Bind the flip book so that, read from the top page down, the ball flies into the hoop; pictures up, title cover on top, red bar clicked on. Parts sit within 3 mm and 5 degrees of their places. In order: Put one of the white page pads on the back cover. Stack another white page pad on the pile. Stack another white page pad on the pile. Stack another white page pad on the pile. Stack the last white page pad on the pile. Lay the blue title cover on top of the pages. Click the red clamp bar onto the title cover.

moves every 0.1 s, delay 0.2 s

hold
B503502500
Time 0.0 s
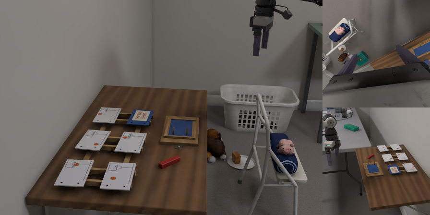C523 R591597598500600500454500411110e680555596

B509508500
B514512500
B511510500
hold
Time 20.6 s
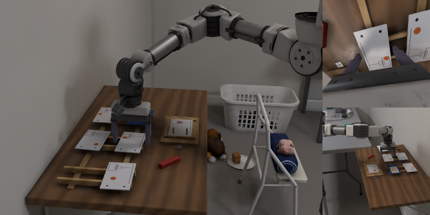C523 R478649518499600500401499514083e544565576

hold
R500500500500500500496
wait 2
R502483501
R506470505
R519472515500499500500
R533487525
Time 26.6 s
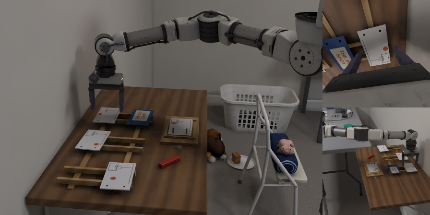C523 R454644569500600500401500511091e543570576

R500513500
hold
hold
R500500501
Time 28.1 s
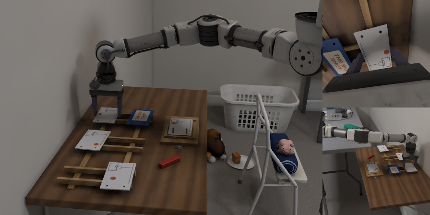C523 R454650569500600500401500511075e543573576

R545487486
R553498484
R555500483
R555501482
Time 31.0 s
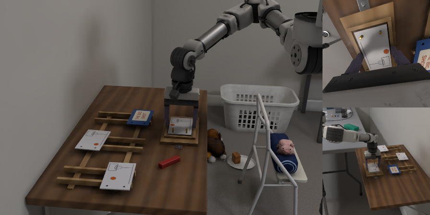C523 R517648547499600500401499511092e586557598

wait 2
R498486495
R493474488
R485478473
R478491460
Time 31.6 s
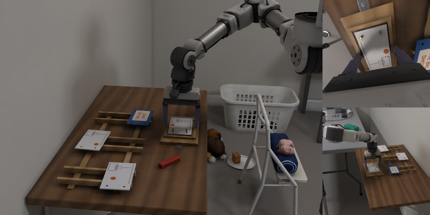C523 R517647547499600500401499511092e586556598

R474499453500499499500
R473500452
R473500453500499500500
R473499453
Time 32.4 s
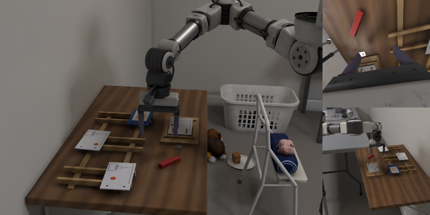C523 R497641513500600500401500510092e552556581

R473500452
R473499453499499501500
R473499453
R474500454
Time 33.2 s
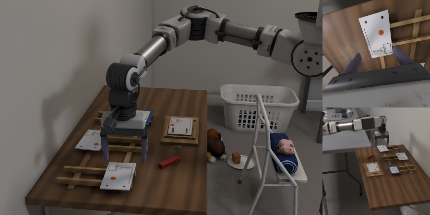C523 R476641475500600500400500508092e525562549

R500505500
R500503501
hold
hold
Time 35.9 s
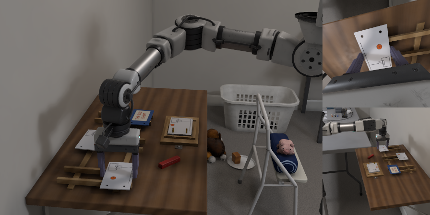C523 R473647471500600500400500507075e522566544

R527498548
R527499549
R527500548
R527500548
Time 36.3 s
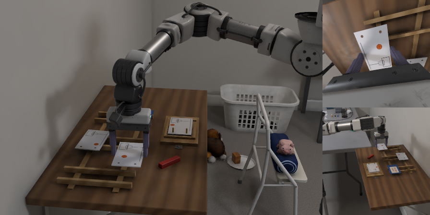C523 R481639485499600500400499509075e530560558

R528501549501501499500
R528500548
R527500548500501499500
R527500548
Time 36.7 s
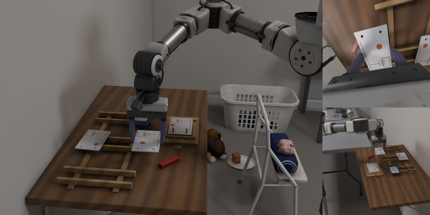C523 R492639505500600500400500509075e544557575

R528501549
R528500548500501500500
R527500548
R526501546
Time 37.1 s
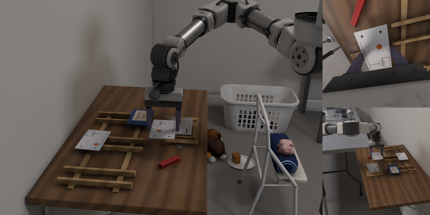C523 R504639524500600500400500510075e563554588

R523504541501501499500
R518506532
R510507518
R503507506
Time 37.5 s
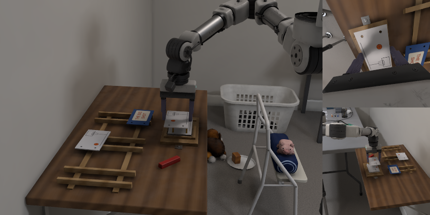C523 R515640543500600500401500511075e583553596

R500506501
hold
R500501500
hold
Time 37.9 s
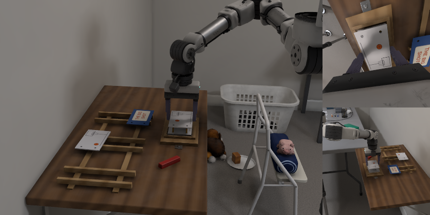C523 R518643548501600500401500511075e587554598

hold
R499502500
R499504500
R499506500
R500507499
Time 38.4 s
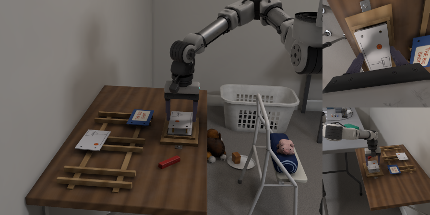C523 R518644548500600500401500511075e586554598

R500510500
R500511500500500500516
R500507500
hold
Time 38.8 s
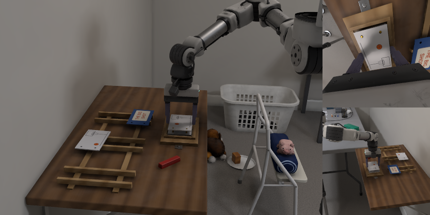C523 R517646548500600500401500511075e586556598

hold
hold
hold
hold
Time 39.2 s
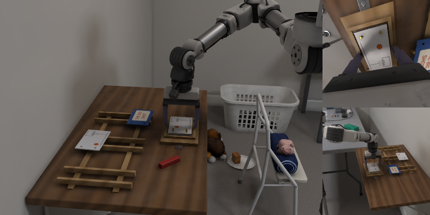C523 R517648548500600500401500511092e585557598

hold
R491487497
R480476492
R464479486500501500500
R452491481
R446498478500501500500
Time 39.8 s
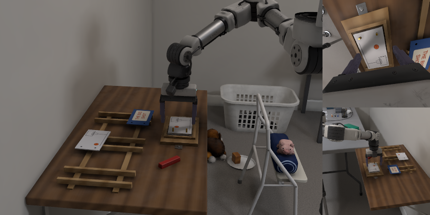C523 R514643546500600500401500511092e583555597

R445499478
R445499478500501501500
R444499478500501501500
R444499478500502501500
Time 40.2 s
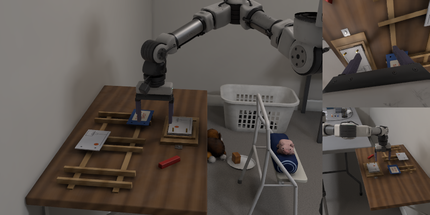C523 R493641538501600500401501513092e563557589

R444499478
R445499478500501501500
R446499479500501501500
R452502482
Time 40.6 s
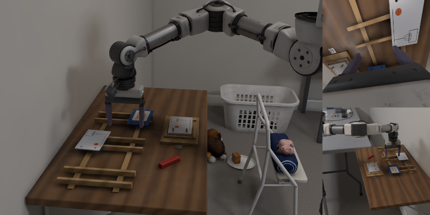C523 R470640530501600500401501515092e545562576

R462506485500501501500
R478508492
R491507498
R498505502
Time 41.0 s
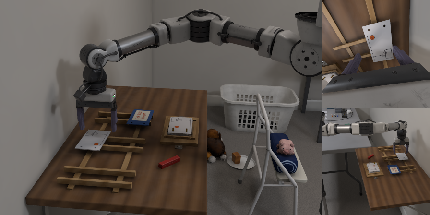C523 R451641522501600500401501516092e531567561

R500503500
R500502500
hold
hold
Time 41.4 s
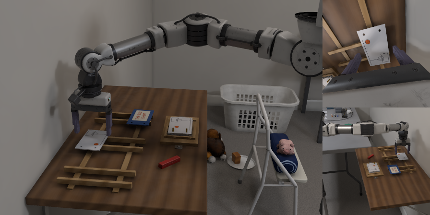C523 R448644521500600500401500516092e529569559

hold
R501506500
R501512500
R500515500
R499512500500499500500
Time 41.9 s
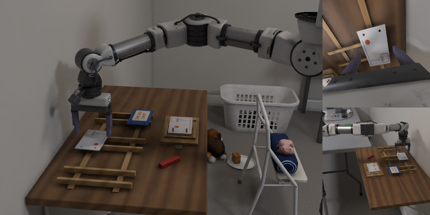C523 R448645522500600500401500516092e529569559

R500507500
hold
hold
R500500500500500500481
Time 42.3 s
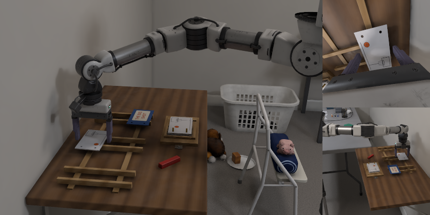C523 R449650521500600500401500515092e529572558

hold
hold
hold
hold
hold
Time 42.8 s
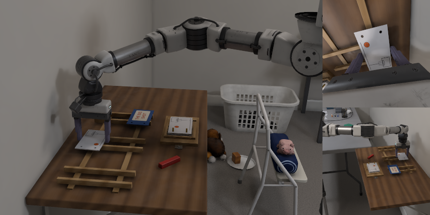C523 R449650522500600500401500515076e529572558

hold
R500500500500500500496
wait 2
R503483501
R508468503
R523471510
R539486516
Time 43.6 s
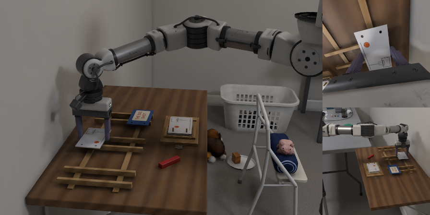C523 R449646522500600500401500516075e529571559

R548497520500499499500
R550499520
R551501520500499499500
R551501520
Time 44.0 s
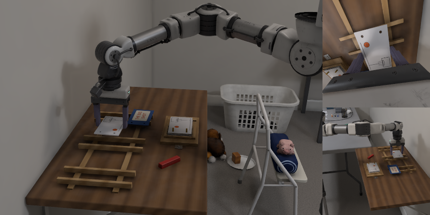C523 R465640528500600500401500515075e539563571

R551501520500499500500
R550500520
R550500520500498499500
R550501519
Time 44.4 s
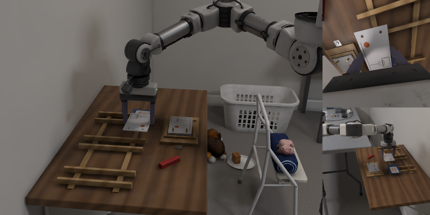C523 R486640536499600500401499513075e555558585

R550501519
R549501519500499499500
R542503517
R532507513
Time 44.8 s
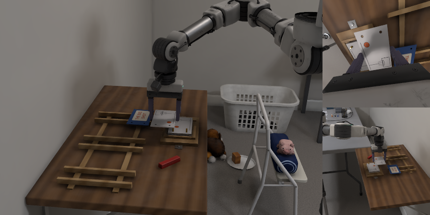C523 R506640543500600500401499512075e574555594

R518508507
R507507502
R501505501
R499503500
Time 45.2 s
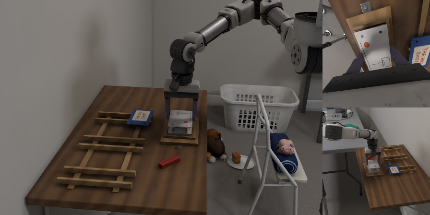C523 R518642547500600500401500511075e587554598

R499502500
hold
hold
hold
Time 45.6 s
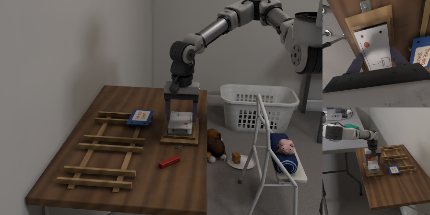C523 R517643547500600500401500511075e586554598

R500502500499499501500
R499504500
R500508500
R500511500500500500516
hold
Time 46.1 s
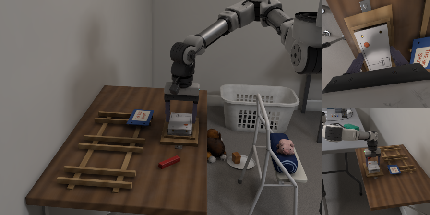C523 R517645548499600499401499510075e587555598

R500503500
R500500500
hold
hold
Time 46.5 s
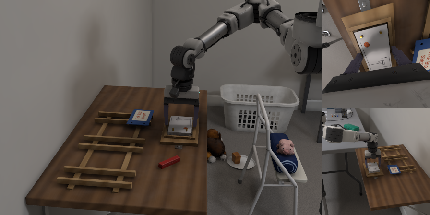C523 R517647547499600499401499510091e586557598

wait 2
R494488503
R486478507
R474481513500501500500
R464492518500502500500
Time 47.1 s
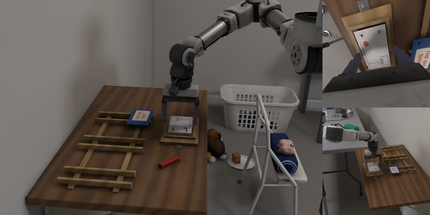C523 R515643549499600499401499510091e586555598

R458499521
R457499521500502500500
R457499521
R458499520501502500500
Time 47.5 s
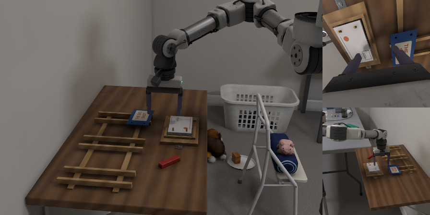C523 R501641556500600499401500512091e580556596

R465503517
R473505513
R485507508
R495507503
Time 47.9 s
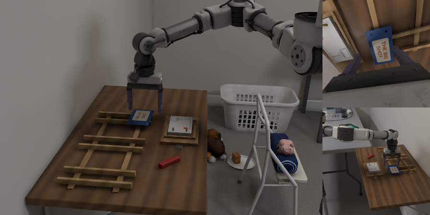C523 R486641564500600500401501514091e569560593

R500505500
R500503500
hold
R500501500
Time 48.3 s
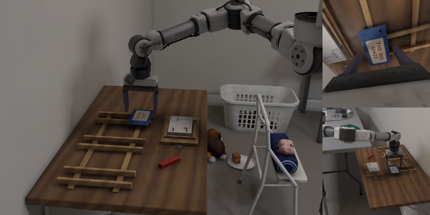C523 R483644565500600500401500514091e567562592

hold
hold
R500506500
R500512501
R500514501
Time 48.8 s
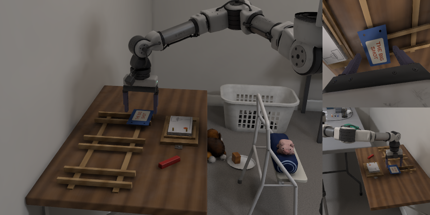C523 R483644565500600500401500514091e567562592

R499512501
hold
R500503500
hold
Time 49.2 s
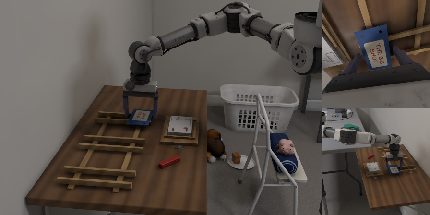C523 R483649566500600500401500514091e566565592

R500500500500500500481
hold
hold
hold
hold
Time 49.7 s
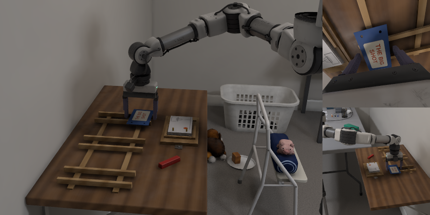C523 R483650566500600500401500514091e566565592

hold
hold
R500500500500500500496
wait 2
R502484499
R507469497
R521471490
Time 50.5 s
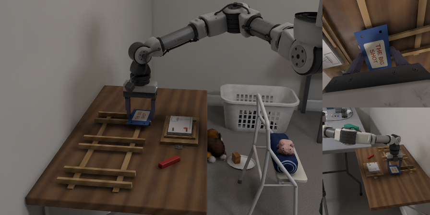C523 R483650566500600500401500514075e566565592

R536485482500499500500
R544496478
R546499477499498499500
R547501477499498499500
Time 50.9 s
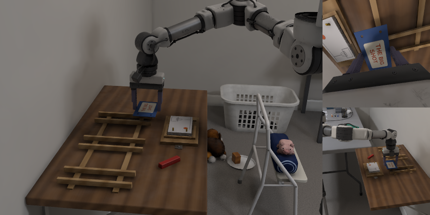C523 R491640562499600500401499514075e573558594

R546501478
R539504481500499500500
R530507485
R516508492
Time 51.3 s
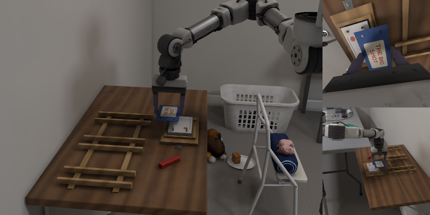C523 R510640552499600500401499512075e584554597

R506507497
R500505500
R499504500
hold
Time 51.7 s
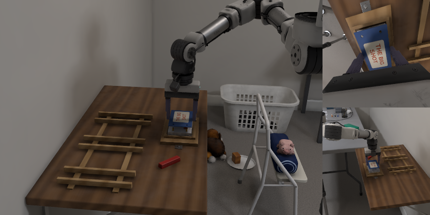C523 R518642548499600500401499511075e587553598

hold
hold
R500502500
R500505500500499500500
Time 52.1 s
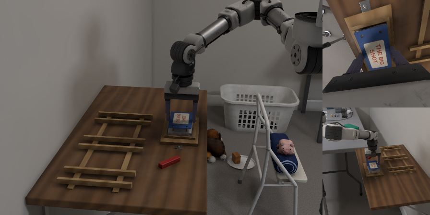C523 R517643548499600500401499511075e587554598

R500507499
R500508499500500500516
R500506500
hold
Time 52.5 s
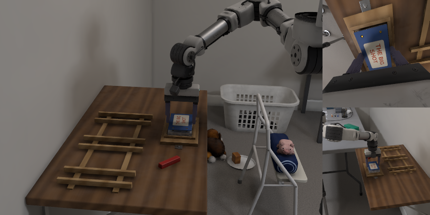C523 R517645548499600500401500510075e586555598

hold
hold
hold
hold
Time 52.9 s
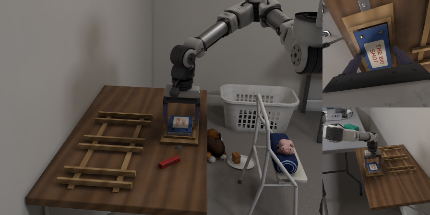C523 R517647548499600500401499511091e586556598

hold
R498490492500496500500
R497481482500492500500
R495484470500487500500
R494495463500484499500
R492501459500482499500
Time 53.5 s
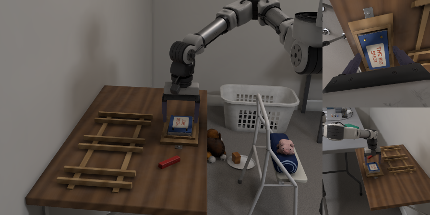C523 R516642543499600500400499503091e584554597

R492501458500482500500
R493501458500482500500
R493501458500482500500
R492501458500482500500
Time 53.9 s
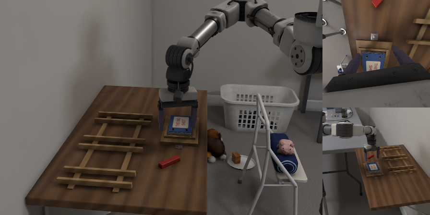C523 R513642526500600500402500478091e571554592

R492501458499482500500
R492501458499482500500
R493501460500482500500
R494504465500485500500
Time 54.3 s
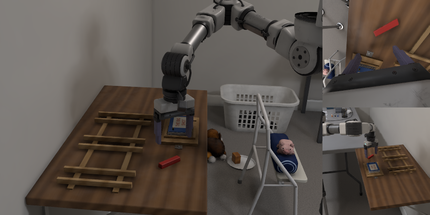C523 R509642506500600500413500451091e552557582

R495507473500488500500
R497508485
R499507495
R500505500
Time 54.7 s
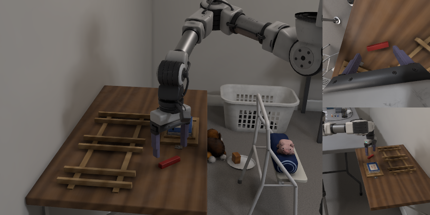C523 R507644495501600500423501437091e544559575

R500503500
hold
R500501500
hold
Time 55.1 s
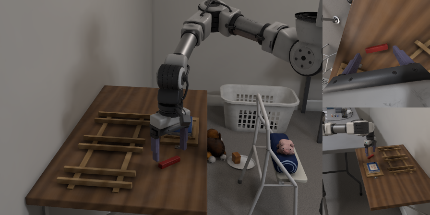C523 R507646495501600500423501437091e542560574

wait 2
R500508500499499500500
R499516500
R499518500
R499514500500500501500
